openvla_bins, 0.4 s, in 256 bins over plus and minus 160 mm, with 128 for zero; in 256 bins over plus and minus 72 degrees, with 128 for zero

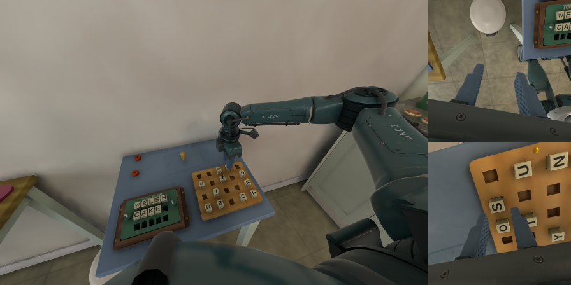R 53 76 566, 0 76 64, 30 61 -73, 32. L -411 84 227, -1 76 66, 100 3 -2, 44. Base. Camera 496, 0 -76 -65

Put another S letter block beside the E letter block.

130 130 132 128 128 128 74 128 128 128 128 128 128 101 128 128 128
